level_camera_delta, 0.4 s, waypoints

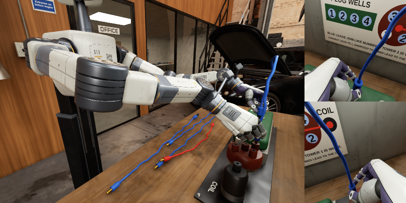R 324 240 398, 69 71 16, 24 -2 -97, 4, tips 15 33 124, 16 58 125, 7 46 62, -10 43 55, -22 42 51. L 455 230 571, -7 72 -69, -99 0 11, 5, tips 14 -33 124, 15 -61 125, 7 -45 63, -10 -43 56, -22 -42 51. Base. Camera 1202, -1 30 95, 100 3 0

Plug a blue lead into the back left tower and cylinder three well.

R500500500500500500496t502513496i502488496m500500500r500500500l501499501 L503503500500500500495t505473489i505527487m500500500r500500500l501501501 B500500500
